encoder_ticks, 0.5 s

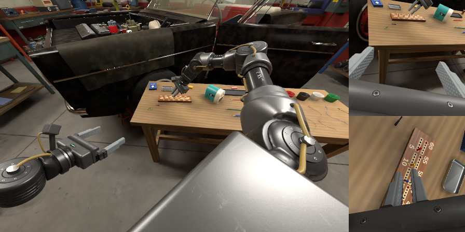R joints 103 59 -123 79 -39 17 27, 635 -474 69, 42 31 -85, 91 -7 42, 15. L joints 60 28 -50 137 -63 -31 -73, 443 -18 210, 37 -83 -41, -91 -42 4, 110. Torso joints 587. Camera 111 -51 563, 53 -43 -73, -64 -77 0
3218,2720,654,2945,1609,2246,2360,15,2734,2364,1477,3607,1327,1692,1213,110,587

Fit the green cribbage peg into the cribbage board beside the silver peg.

3183,2601,606,2767,1661,2506,1684,15,2729,2365,1477,3606,1329,1691,1206,110,589
